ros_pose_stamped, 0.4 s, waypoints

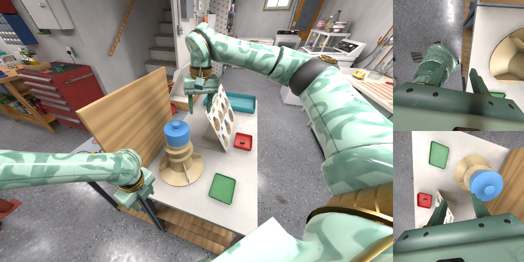R 497 -240 1191, 1 0 -100, 30 95 0, 55. L 379 43 959, 0 -1 -100, 55 -83 1, 55. Base. Head -26 41. Camera 119 -38 1454, 68 -34 -65, -44 -90 0
right_pose: {position: {x: 0.4967, y: -0.2404, z: 1.1914}, orientation: {x: 0.151, y: 0.988, z: 0.001, w: 0.007}}
right_gripper: {position: 0.0554}
left_pose: {position: {x: 0.3786, y: 0.0427, z: 0.9593}, orientation: {x: 0.957, y: 0.289, z: 0.000, w: 0.004}}
left_gripper: {position: 0.0552}
base: {forward: 0.0000, left: 0.0000, turn_left: 0.000}
head: {pan: -0.461, tilt: 0.712}

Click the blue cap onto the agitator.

right_pose: {position: {x: 0.4635, y: -0.2950, z: 1.1892}, orientation: {x: 0.151, y: 0.989, z: -0.002, w: 0.002}}
left_pose: {position: {x: 0.3786, y: 0.0430, z: 0.9593}, orientation: {x: 0.957, y: 0.290, z: 0.000, w: 0.004}}
base: {forward: 0.0000, left: -0.0001, turn_left: 0.000}
